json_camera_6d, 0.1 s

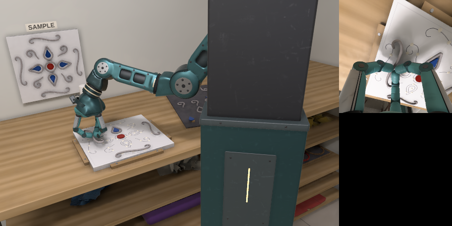R -258 82 1072, 5 91 41, 93 -19 32, 4, tips 0 -14 137, 7 4 136, -7 4 136. Base. Camera 538, -4 -91 -41
{"arm": {"position": [-0.258, 0.082, 1.072], "rotation": [-0.368, -0.370, 0.853, 0.929, -0.192, 0.317], "gripper": 0.004, "thumb": [0.000, -0.014, 0.137], "index": [0.007, 0.004, 0.136], "middle": [-0.007, 0.004, 0.136]}, "base": [0.000, 0.000, 0.000]}

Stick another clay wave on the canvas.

{"arm": {"position": [-0.267, 0.097, 1.054], "rotation": [-0.205, -0.394, 0.896, 0.978, -0.121, 0.170], "gripper": 0.000, "thumb": [0.000, -0.009, 0.134], "index": [0.004, 0.002, 0.133], "middle": [-0.003, 0.002, 0.133]}, "base": [0.000, 0.000, 0.000]}
